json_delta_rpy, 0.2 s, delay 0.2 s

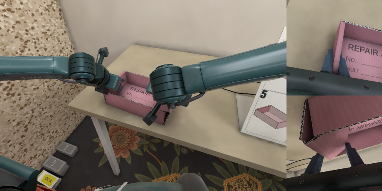R 460 41 64, 70 0 -71, 10 99 10, 53. L 487 249 23, 63 -8 -77, -14 -99 0, 9. Base. Head 17 42. Camera 109 25 369, 70 22 -67, 30 -95 0

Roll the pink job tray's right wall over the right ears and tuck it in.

{"right": {"position": {"x": 1.5, "y": 3.0, "z": -5.8}, "rotation": {"roll": -3.4, "pitch": 2.0, "yaw": -0.4}, "grip": 0.36}, "left": {"position": {"x": 0.1, "y": -0.1, "z": -4.0}, "grip": 0.06}}
